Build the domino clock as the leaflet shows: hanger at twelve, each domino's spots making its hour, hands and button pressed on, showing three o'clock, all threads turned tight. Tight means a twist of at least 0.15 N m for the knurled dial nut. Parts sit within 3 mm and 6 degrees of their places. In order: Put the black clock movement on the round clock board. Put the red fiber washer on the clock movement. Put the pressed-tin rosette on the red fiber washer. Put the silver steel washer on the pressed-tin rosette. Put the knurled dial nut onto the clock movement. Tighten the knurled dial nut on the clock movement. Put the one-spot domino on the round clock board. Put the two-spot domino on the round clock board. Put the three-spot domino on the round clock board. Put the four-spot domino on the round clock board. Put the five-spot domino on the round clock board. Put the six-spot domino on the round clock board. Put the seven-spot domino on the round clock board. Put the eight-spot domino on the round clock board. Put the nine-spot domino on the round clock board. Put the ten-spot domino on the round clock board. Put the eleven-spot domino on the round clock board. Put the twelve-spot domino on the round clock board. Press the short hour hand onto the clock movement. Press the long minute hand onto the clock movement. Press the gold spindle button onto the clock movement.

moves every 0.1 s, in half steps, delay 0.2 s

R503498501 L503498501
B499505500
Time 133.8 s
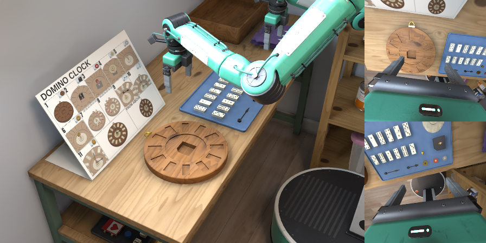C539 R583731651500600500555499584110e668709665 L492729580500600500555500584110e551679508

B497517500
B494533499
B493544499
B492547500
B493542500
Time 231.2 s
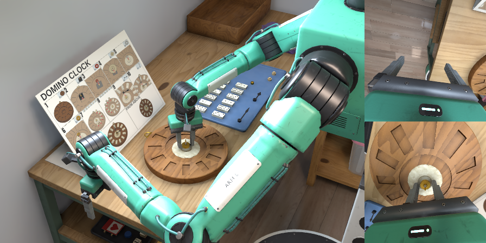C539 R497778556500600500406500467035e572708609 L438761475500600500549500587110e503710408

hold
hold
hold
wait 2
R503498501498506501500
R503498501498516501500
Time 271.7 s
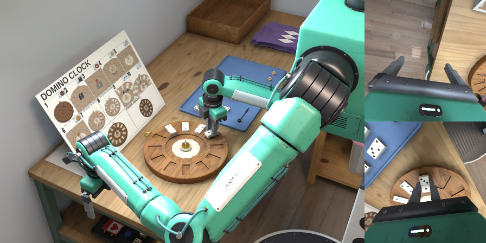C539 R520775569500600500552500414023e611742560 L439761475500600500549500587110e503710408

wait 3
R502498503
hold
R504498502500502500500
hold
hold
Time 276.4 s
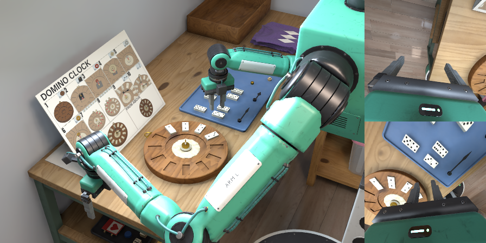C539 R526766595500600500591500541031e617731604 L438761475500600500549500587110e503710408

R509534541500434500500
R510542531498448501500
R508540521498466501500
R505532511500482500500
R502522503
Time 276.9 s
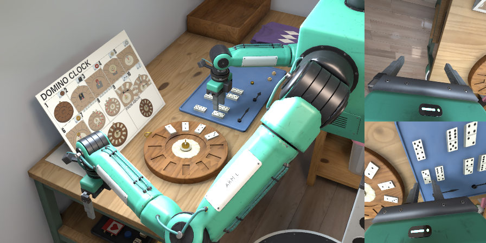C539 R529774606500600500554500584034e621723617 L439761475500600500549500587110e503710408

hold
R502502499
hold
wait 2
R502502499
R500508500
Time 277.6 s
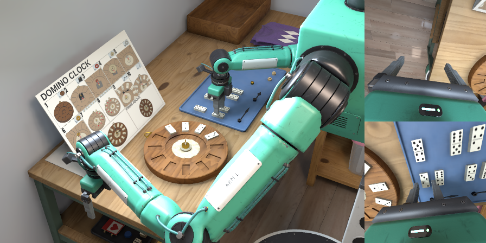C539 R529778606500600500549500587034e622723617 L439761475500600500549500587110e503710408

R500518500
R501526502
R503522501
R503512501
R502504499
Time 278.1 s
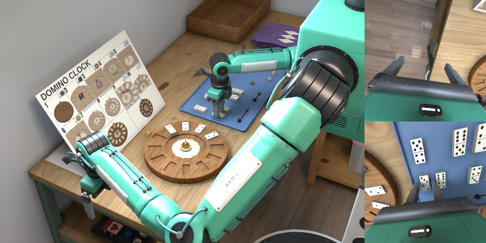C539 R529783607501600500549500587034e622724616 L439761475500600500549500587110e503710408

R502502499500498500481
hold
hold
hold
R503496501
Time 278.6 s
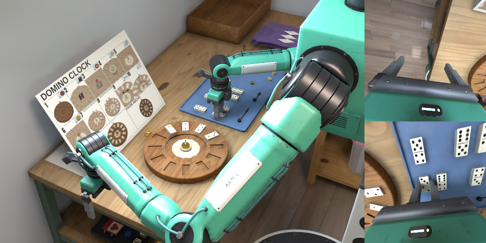C539 R529784606501600500549500587023e621724615 L439761475500600500549500587110e503710408

R503488501
R503472501
R502446499501498502500
R502424496500492500500
R500422488500478500500
R500438481500464500500
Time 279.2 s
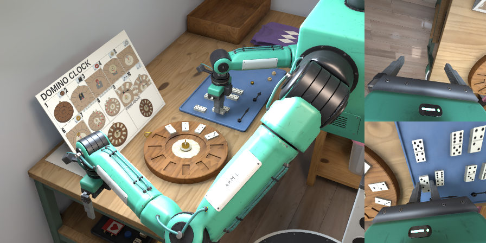C539 R529776606500600500548500588023e622723617 L439761475500600500549500587110e503710408

R500466474500446500500
R500486467499432498500
R499496461497422499500
R499498461498416501500
R499498461500416500500
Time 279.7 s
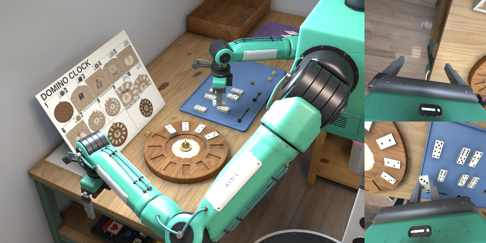C539 R528766600500600500504500600023e619718622 L439761475500600500549500587110e503710408

R499498461500418500500
R500498458498416501500
R500498458498416501500
R499498461500416500500
R499498461500418500500
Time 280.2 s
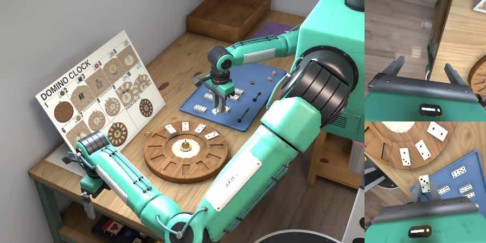C539 R527766589500600500433500574023e613714626 L438761475500600500549500587110e503710408

R498498459498416501500
R500498458498416501500
R501498460498416501500
R501498460500416500500
R499498461500418500500
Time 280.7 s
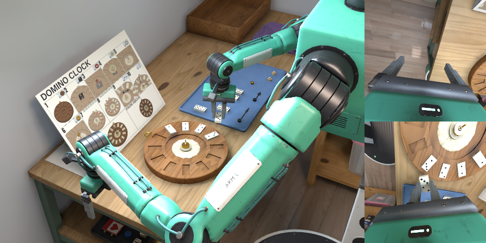C539 R526765578500600500400500506023e606710628 L439761475500600500549500587110e503710408

R498500459498416501500
R499498461498416501500
R499498461498416501500
R501498460498416501500
R501502460500418500500
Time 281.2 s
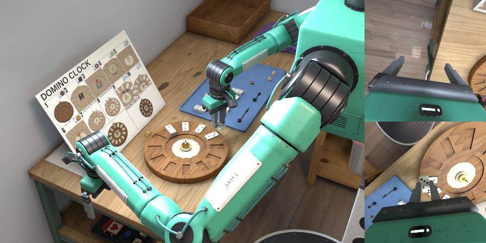C539 R525766568500600500424500435023e597705629 L438761475500600500549500587110e503710408

R499508461500420500500
R499518465498426501500
R499528472498440501500
R500534481500458500500
R503532489500476500500
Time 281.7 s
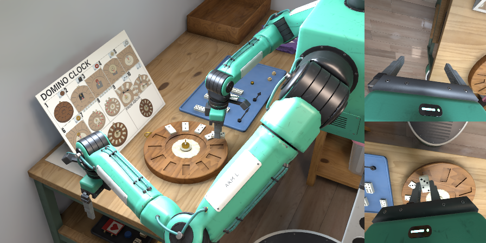C539 R525769558500600500485500401023e587702627 L438761475500600500549500587110e503710408

R504526495498488501500
R503516498
hold
hold
R501498502
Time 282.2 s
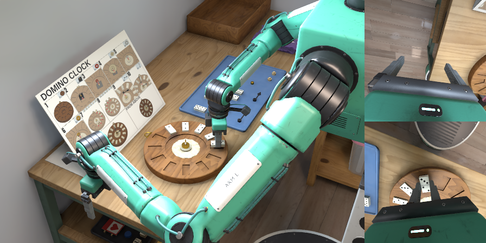C539 R525776555500600500502500400023e585703624 L439761475500600500549500587110e503710407

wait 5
R501504502
R498508504
R499508503
R501504502501500502500
R503504501
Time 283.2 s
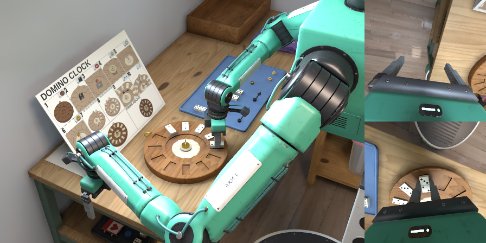C539 R524777556500600500501500400023e585703624 L438761475500600500549500587110e503710407

R502502499
R502502499
R503504501
R503506501
R503506501
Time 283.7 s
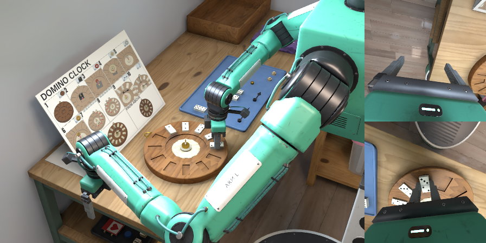C539 R524778556500600500501500400023e585704624 L438761475500600500549500587110e503710407

hold
hold
hold
R503500501500500500510
R501500502500500500508
hold
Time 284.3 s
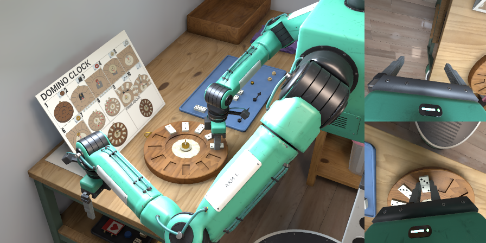C539 R524779556500600500501500400023e585704623 L438761475500600500549500587110e503710408

hold
R502492499
R503480501
R502460503
R503438508500502500500
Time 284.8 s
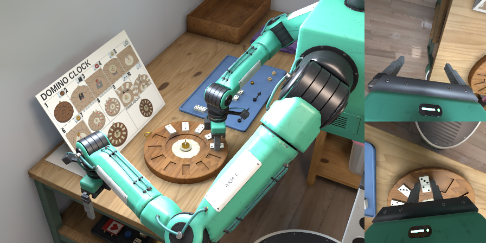C539 R524779556500600500501500400031e585704623 L438761475500600500549500587110e503710408

R504434521500504500500
R505454542500506500500
R505476568500512500500
R506492593500516500500
R505498610499518498500
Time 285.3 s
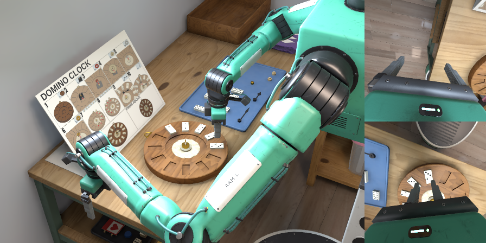C539 R524766560500600500499500400031e586698629 L438761475500600500549500587110e503710408

R504498620500520500500
R507498621500520500500
R507498623500520500500
R505500622500522500500
R505500622500522500500
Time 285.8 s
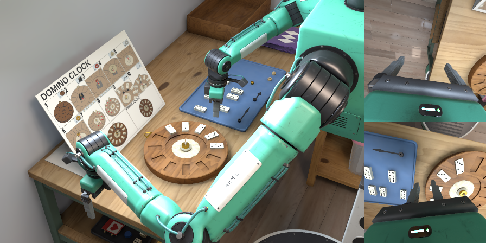C539 R525765589500600500482500402031e601691640 L439761475500600500549500587110e503710407

R506502619500520500500
R504504620503520501500
R505514617503520501503
R506526612500518500500
R506536596500516500500
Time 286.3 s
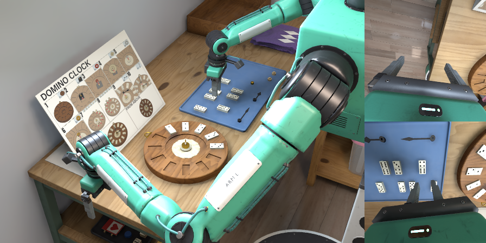C539 R526766621500600500464500407031e612684646 L439761475500600500549500587110e503710407

R505542575501514502500
R503540550
R503532524503504501500
R503522508
R500510500
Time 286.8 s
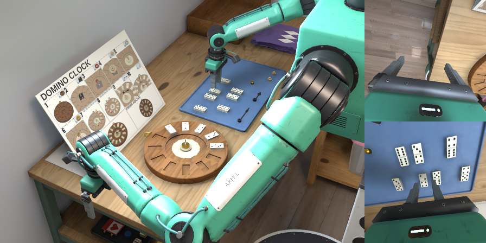C539 R528775644500600499452499412034e615685646 L439761475500600500549500587110e503710407

R499502498500500500500
hold
R502498499
hold
hold
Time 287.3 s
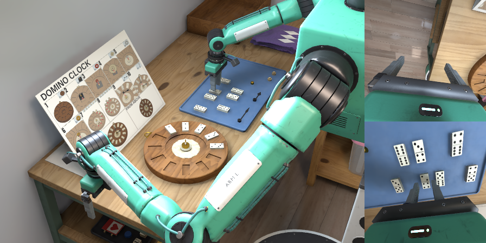C539 R528779645500600500451500413034e614687645 L439761475500600500549500587110e503710407

hold
hold
R501498497
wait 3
R502502499
R500506500
R500516500
R500524500
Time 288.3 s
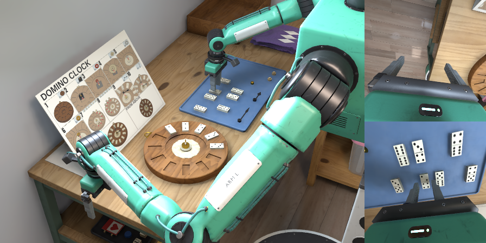C539 R527779645500600500451500413034e613687645 L439761475500600500549500587110e503710407

R502520499
R502512499
R502506499
R502502499500500500481
hold
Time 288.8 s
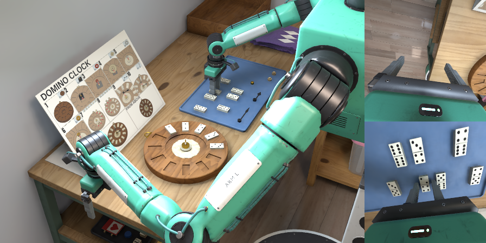C539 R527784645500600500451500413034e612689644 L439761475500600500549500587110e503710407

hold
hold
R502496499
R502486499e496490505
R502472499
R502444496500504500500
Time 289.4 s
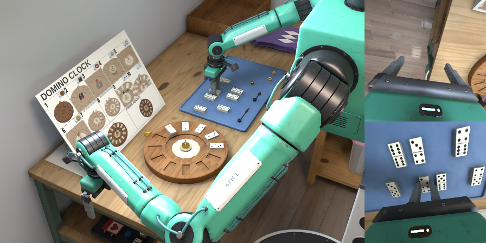C539 R527784645500600500451500413023e612689644 L439761475500600500549500587110e503710407

R501422490500508500500
R500420474500522500500
R500438455500538500500
R496462434500556500500
R496484418499570498500
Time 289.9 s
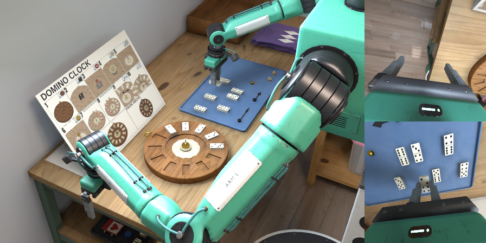C539 R527770642500600500444500417023e615683647 L439761475500600500549500587110e503710407

R495498406499580498500
R496498403500586500500
R497498401500588500500e477534479
R497498401500588500500e472536475
R496498399500588500500
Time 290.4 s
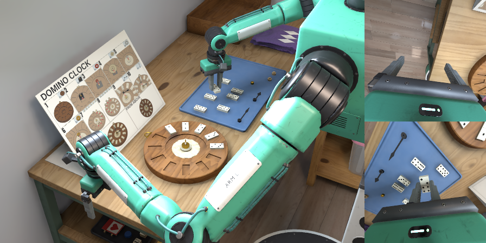C539 R525765621500600500406500467023e613688645 L439761475500600500549500587110e503710407

R497500401500586500500
R495500402500586500500
R495498402499588498500
R497498401499588498500
R495498402500586500500
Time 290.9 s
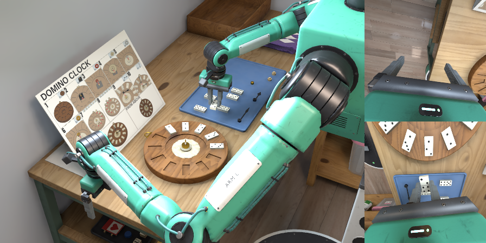C539 R524765595500600500410500544023e607699637 L439761475500600500549500587110e503710408

R495498402500586500500
R496498403500586500500
R496500403500586500500
R496502403500586500500
R497508405500584500500
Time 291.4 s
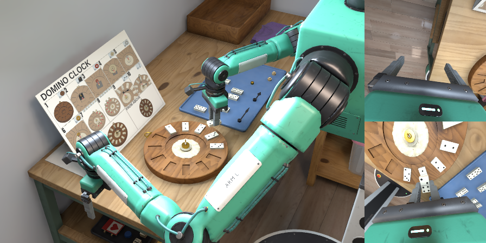C539 R522765569500600500468500595023e599715621 L439761475500600500549500587110e503710408

R498518414500576500500e486548417
R500528432500562500500
R500534451500546500500
R501534471500528500500
R501526487501512502500
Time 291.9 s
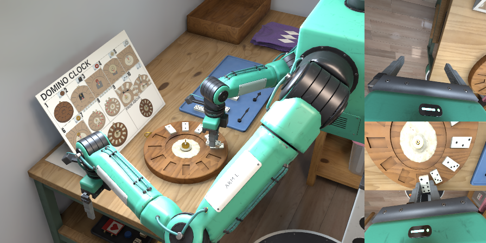C539 R520769546500600500537500593023e596728599 L438761475500600500549500587110e503710408

R502516496
hold
hold
hold
hold
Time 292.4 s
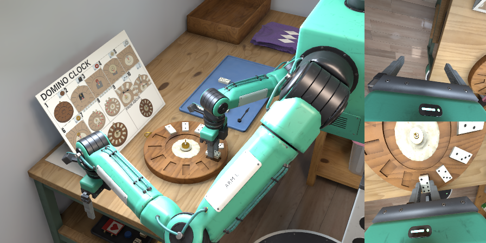C539 R520775542500600500549500587023e597731594 L438761475500600500549500587110e503710408

hold
R502500503
hold
hold
R503498501
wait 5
R504502500500502500500
R504508500
R504512500
R503512501
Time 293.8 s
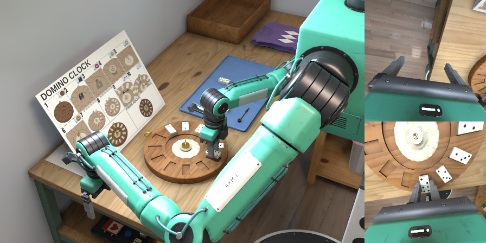C539 R520775542500600500549500587023e597731594 L438761475500600500549500587110e503710408

R503508501
R503506501
hold
R503502501
R503504501
